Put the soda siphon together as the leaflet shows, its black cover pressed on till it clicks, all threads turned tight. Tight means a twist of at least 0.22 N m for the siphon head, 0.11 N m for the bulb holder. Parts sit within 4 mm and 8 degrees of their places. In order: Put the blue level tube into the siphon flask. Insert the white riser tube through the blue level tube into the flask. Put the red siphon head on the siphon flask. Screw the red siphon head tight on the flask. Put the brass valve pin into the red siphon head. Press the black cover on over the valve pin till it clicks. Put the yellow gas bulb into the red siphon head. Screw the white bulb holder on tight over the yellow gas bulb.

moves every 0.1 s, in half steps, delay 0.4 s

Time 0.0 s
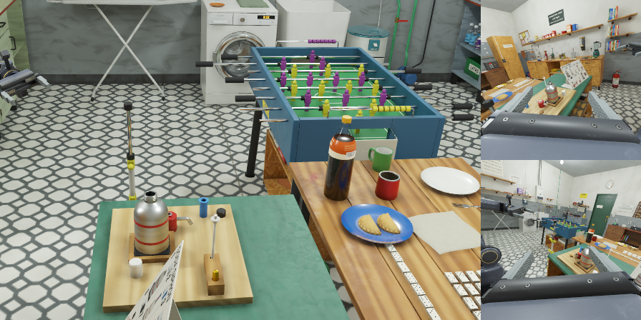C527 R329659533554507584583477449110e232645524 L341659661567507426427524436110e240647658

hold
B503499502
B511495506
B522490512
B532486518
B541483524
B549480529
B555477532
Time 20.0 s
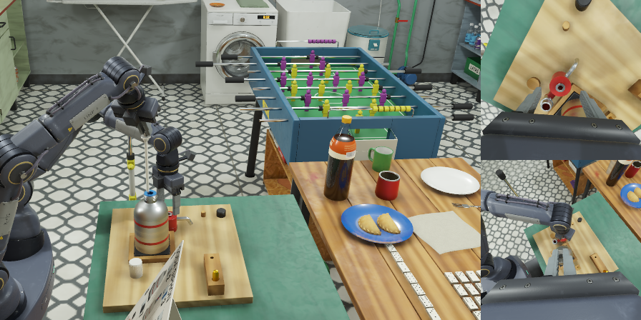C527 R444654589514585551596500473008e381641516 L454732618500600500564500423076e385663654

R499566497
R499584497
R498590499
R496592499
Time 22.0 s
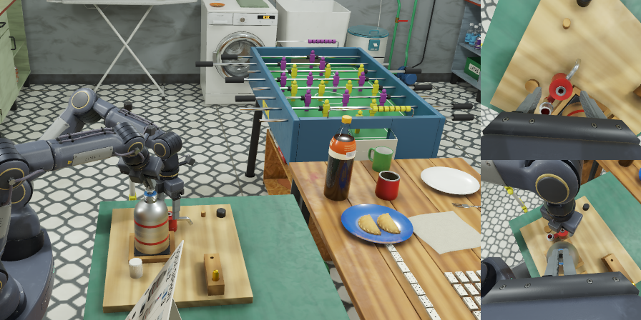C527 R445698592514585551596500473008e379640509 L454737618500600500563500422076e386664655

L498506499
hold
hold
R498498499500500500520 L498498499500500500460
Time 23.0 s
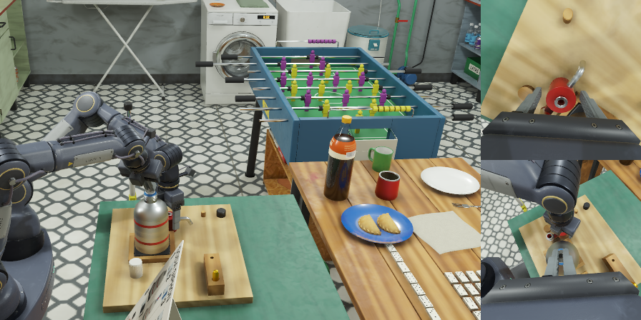C527 R445699592514585551596500473008e379641509 L454746618500600500562500422076e388668657

R499476483500502500500 L498472499500492500490
R502464465500504500500 L497448497501484498490
R513494439498508499500 L491428495501474498500
R526538422497510501500 L487416496500466500500
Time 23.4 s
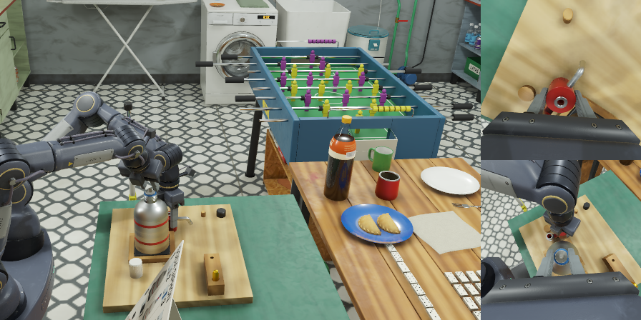C527 R445699592514585551596500473028e379641509 L454746618500600500562500422052e388668657

R531564420497512501500 L480412496499462502500
R532574424497512501500 L471418493500462500500
R529580432496512501500 L457424491500462500500
R528588442496512501500 L447426488500462500500
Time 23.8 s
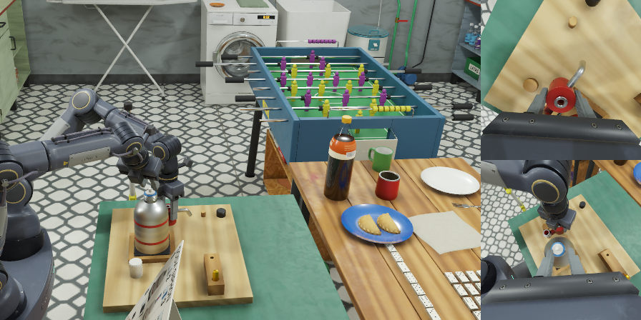C527 R446696585516585550595500470028e376640505 L453737618501600500571500430052e385664655

R524596462497512501500 L448430484499462502500
R522598477497512501500 L457432476499462502500
R515588492498510499500e543518509 L480428464502462501500
R507564504498506499500 L503428457502462501500
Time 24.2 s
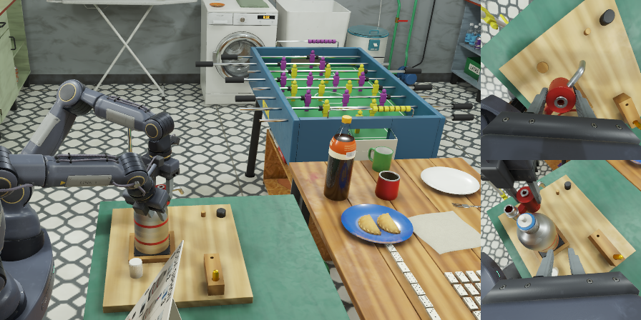C527 R453712569519586547592500462028e377641501 L447719616501600500588499453052e377655652

R503534505 L523432453500460500500
L536442452500462500500
R498498499 L534460456500468500500
L527478467500472500500
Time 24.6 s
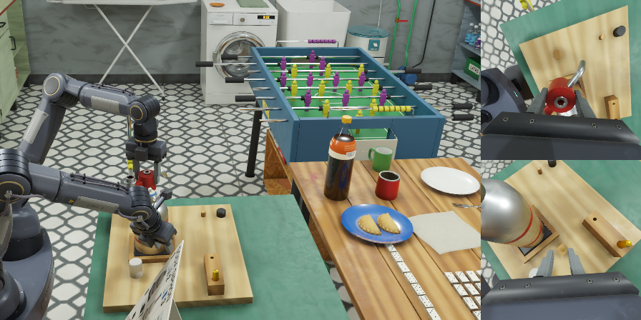C527 R458732563522587544589500454028e385644503 L439704611500600500598500480052e370649648

L516490482501462498500
L504496495501446498500
L498498499498426499500
L496498499498410499500e497496495
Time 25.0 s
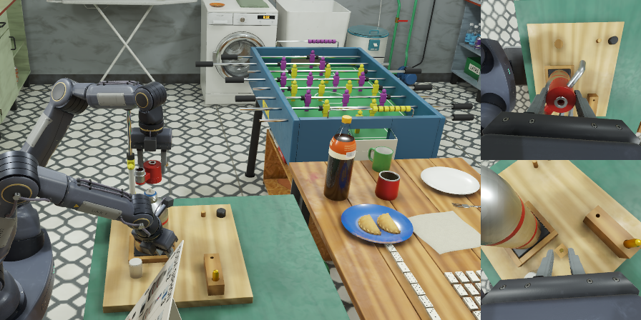C527 R459737564522587543589500454028e388645504 L445692601500600500600500508052e379651639

L497498501500404500500
L497498501500400500500
L498498499500400500500
L498498499500400500500
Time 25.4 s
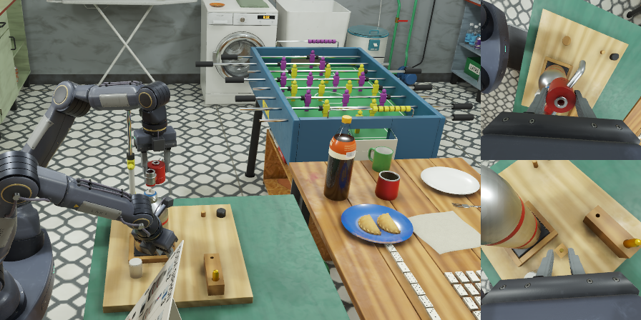C527 R459737564523587543589500454028e387645504 L448690599500600500588500547052e380651635

L498498499500400500500
L497498501500400500500
L497498501501400498500
L498498499501404498500
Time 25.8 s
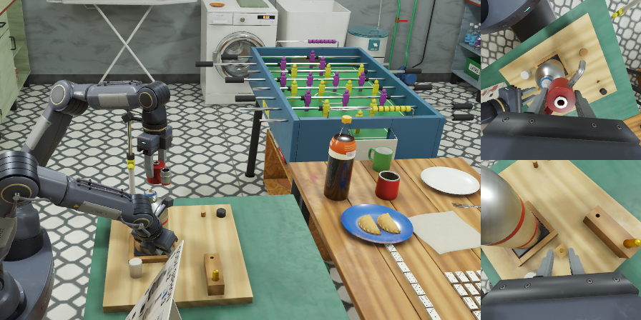C527 R459737564523587543589500454028e388645504 L447691599500600500535500594052e379649633

L498498499500416500500
L498498499500434500500
L497498501500464500500
hold
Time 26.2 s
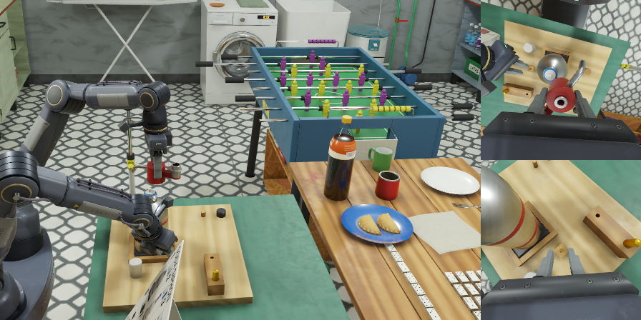C527 R459737564522587543589500454028e388645504 L448691599500600500462500593052e377648630

hold
hold
hold
hold
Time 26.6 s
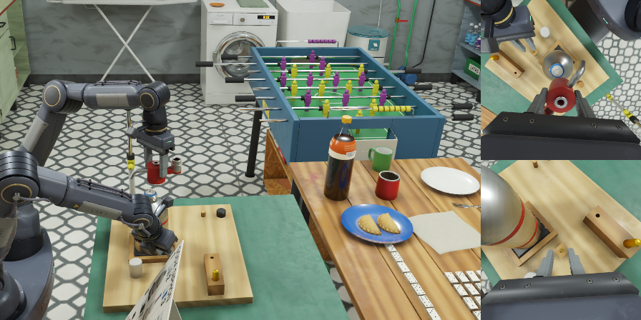C527 R459737564522587543589500454028e388645504 L448691599500600500423500564052e376647628

L498498499500498500500
hold
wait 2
L489498482
L484500464
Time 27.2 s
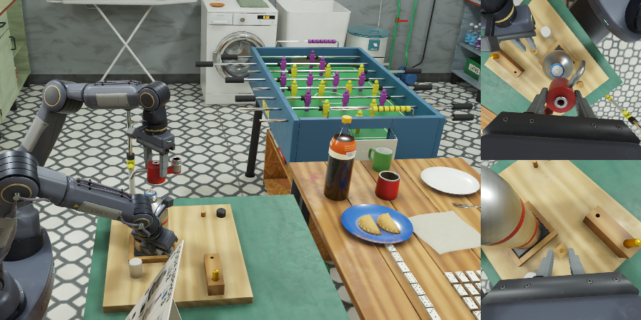C527 R459737564522587543589500454028e388645504 L448691599500600500423500564052e376647628

L481504459
L484510464e501500498
L489518480
L495526494
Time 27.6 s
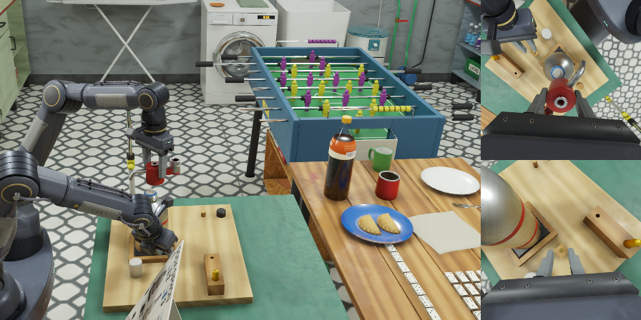C527 R459737564522587543589500454028e388645504 L446691597500600500423500563052e376647627

L498516499
L497504501
L497498501
hold
